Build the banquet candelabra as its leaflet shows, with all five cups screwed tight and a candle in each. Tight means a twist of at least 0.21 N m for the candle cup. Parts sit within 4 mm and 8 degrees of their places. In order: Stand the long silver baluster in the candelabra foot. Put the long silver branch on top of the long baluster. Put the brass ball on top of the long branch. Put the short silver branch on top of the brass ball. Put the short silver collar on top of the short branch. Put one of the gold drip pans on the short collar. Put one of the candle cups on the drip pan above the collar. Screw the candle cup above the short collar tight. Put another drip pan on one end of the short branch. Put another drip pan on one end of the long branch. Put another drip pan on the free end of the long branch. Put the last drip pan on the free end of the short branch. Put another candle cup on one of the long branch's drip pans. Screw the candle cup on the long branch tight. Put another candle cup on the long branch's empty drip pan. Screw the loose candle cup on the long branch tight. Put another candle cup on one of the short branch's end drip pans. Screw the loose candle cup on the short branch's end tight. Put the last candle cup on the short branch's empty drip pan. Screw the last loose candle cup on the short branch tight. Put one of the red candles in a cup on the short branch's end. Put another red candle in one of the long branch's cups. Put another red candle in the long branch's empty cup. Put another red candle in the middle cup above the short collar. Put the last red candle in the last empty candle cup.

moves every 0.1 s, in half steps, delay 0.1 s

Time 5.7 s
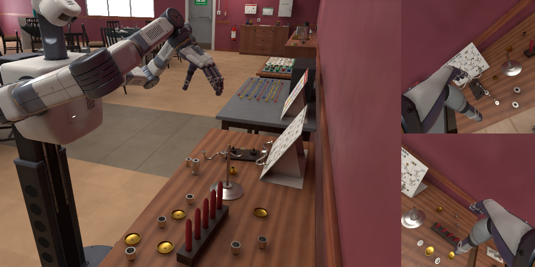C523 R505566498500600500595500468096t515488623i521606624m504606625r487607622l472604602e443540435 L507582607500600500405500532096t515512623i521394624m504394625r487393622l472396602e437592647

B501561500
B499557500
B499550500
B501541500
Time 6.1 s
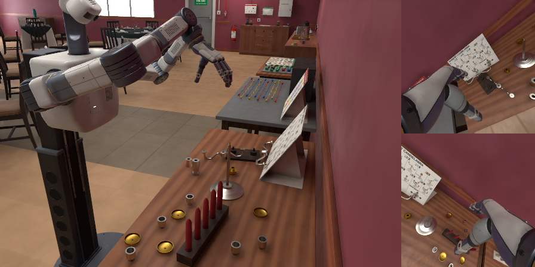C523 R514566522500600500595500468096t515488623i521606624m504606625r487607622l472604602e451540459 L515582632500600500405500532096t515512623i521394624m504394625r487393622l472396602e445592671

B501531500
B500520500
hold
hold
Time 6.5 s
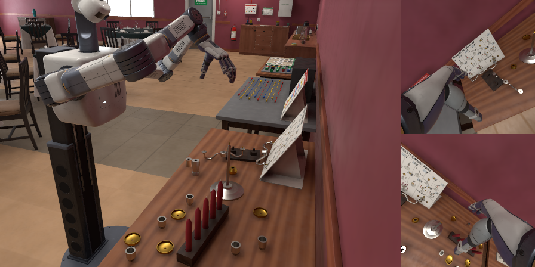C523 R517566531500600500595500468096t515488623i521606624m504606625r487607622l472604602e455540468 L519582641500600500405500532096t515512623i521394624m504394625r487393622l472396602e448592680

hold
hold
hold
hold
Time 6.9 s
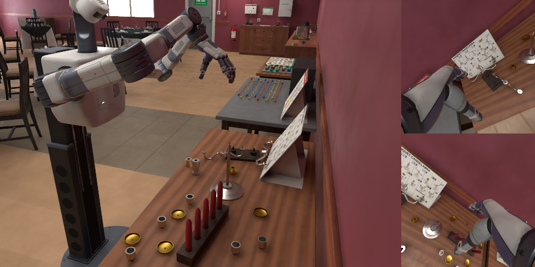C523 R517566530500600500595500468096t515488623i521606624m504606625r487607622l472604602e454540467 L518582639500600500405500532096t515512623i521394624m504394625r487393622l472396602e448592679

hold
hold
hold
hold
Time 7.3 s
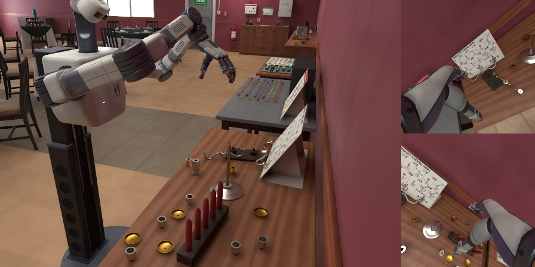C523 R517566530500600500595500468096t515488623i521606624m504606625r487607622l472604602e455540467 L518582640500600500405500532096t515512623i521394624m504394625r487393622l472396602e448592679

hold
hold
R499502504504500501500
R497504508511500502500
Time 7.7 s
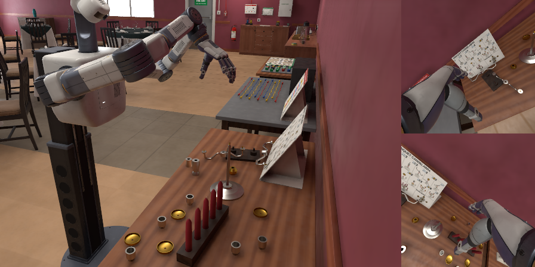C523 R517566531500600501595501468096t515488623i521606624m504606625r487607622l472604602e455541467 L518582640500600500405500532096t515512623i521394624m504394625r487393622l472396602e448592679

R497508515518500502500e499508490
R496510521527502503500e497508483
R492512531536504504500e496514481
R489512538545504508500e497522476
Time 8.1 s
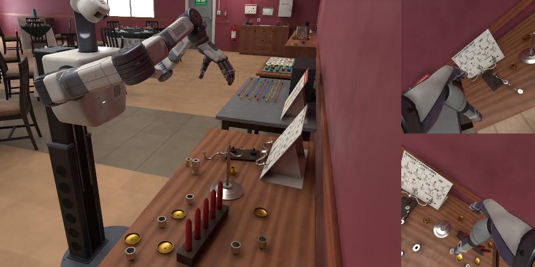C523 R516568536498598519594509467096t515488623i521606624m504606625r487607622l472604602e454543465 L518582640500600500405500532096t515512623i521394624m504394625r487393622l472396602e448592679

R486508543553506511500e496526473
R482500546559508515500e493530467
R475492548568512521500e491534463
R472480549576516526500e489536462
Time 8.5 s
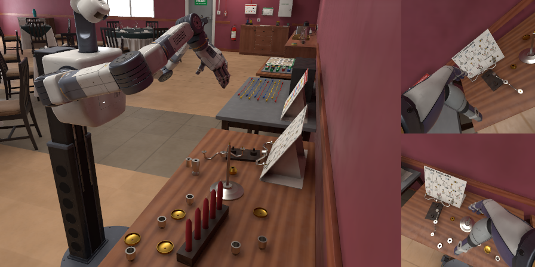C523 R511568547490581558590532470096t515488623i521606624m504606625r487607622l472604602e453549458 L518582640500600500405500532096t515512623i521394624m504394625r487393622l472396602e448592679

R469466547582518533500e488538461
R466452540587520539500e482542455
R470436528592524546500e481546456
R473422511597526557500e476552453
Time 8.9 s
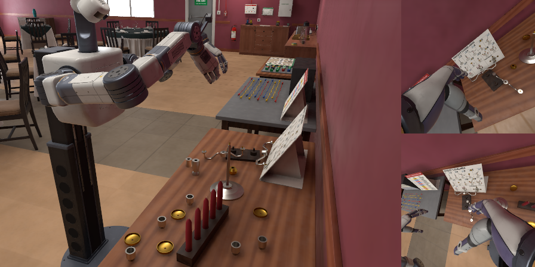C523 R505556557487529595572568489096t515488623i521606624m504606625r487607622l472604602e450557450 L518582640500600500405500532096t515512623i521394624m504394625r487393622l472396602e448593679

R481412492600524566500e472550452
R489406469602524575500e467552452
R499406447603522580500e465554455
R509412425606520587500e459554454
